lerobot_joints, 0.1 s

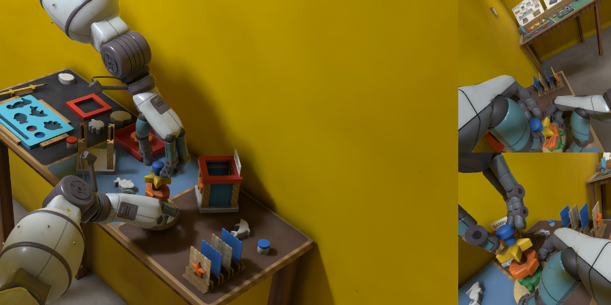R joints 31 24 -65 101 -26 -60 139, 629 73 31, 51 61 -60, 76 -65 -1, 49, tips 25 11 154, 23 106 155, 8 54 85. L joints 93 46 -111 106 69 -31 16, 633 79 152, 0 0 -100, -60 80 0, 31, tips 21 -32 153, 34 -83 155, 9 -84 154. Torso joints 562. Base. Camera 204 -1217 1166, 34 74 -58, 93 -35 10
{"right_j1.pos": 31.5, "right_j2.pos": 24.4, "right_j3.pos": -65.0, "right_j4.pos": 100.7, "right_j5.pos": -25.8, "right_j6.pos": -60.0, "right_j7.pos": 139.1, "right_grip.pos": 41, "right_thumb_x.pos": 24.6, "right_thumb_y.pos": 10.9, "right_thumb_z.pos": 153.7, "right_index_x.pos": 23.2, "right_index_y.pos": 105.7, "right_index_z.pos": 154.8, "right_middle_x.pos": 8.4, "right_middle_y.pos": 54.3, "right_middle_z.pos": 85.0, "left_j1.pos": 93.3, "left_j2.pos": 45.5, "left_j3.pos": -110.9, "left_j4.pos": 105.5, "left_j5.pos": 68.9, "left_j6.pos": -31.3, "left_j7.pos": 16.5, "left_grip.pos": 26, "left_thumb_x.pos": 21.1, "left_thumb_y.pos": -31.8, "left_thumb_z.pos": 153.0, "left_index_x.pos": 33.9, "left_index_y.pos": -83.3, "left_index_z.pos": 154.5, "left_middle_x.pos": 9.4, "left_middle_y.pos": -84.0, "left_middle_z.pos": 154.2, "t1.pos": 561.8, "forward.pos": 0.0, "left.pos": 0.0, "turn_left.pos": 0.0}

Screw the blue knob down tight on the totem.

{"right_j1.pos": 31.6, "right_j2.pos": 24.3, "right_j3.pos": -65.0, "right_j4.pos": 100.2, "right_j5.pos": -25.7, "right_j6.pos": -59.9, "right_j7.pos": 139.0, "right_grip.pos": 28, "right_thumb_x.pos": 19.8, "right_thumb_y.pos": 17.0, "right_thumb_z.pos": 153.5, "right_index_x.pos": 22.1, "right_index_y.pos": 99.9, "right_index_z.pos": 154.8, "right_middle_x.pos": 8.3, "right_middle_y.pos": 54.3, "right_middle_z.pos": 84.9, "left_j1.pos": 88.9, "left_j2.pos": 46.3, "left_j3.pos": -105.4, "left_j4.pos": 109.1, "left_j5.pos": 50.7, "left_j6.pos": -40.5, "left_j7.pos": 41.5, "left_grip.pos": 26, "left_thumb_x.pos": 21.1, "left_thumb_y.pos": -31.2, "left_thumb_z.pos": 153.0, "left_index_x.pos": 33.8, "left_index_y.pos": -83.1, "left_index_z.pos": 154.5, "left_middle_x.pos": 9.4, "left_middle_y.pos": -84.6, "left_middle_z.pos": 154.2, "t1.pos": 560.9, "forward.pos": 0.0, "left.pos": 0.0, "turn_left.pos": 0.0}
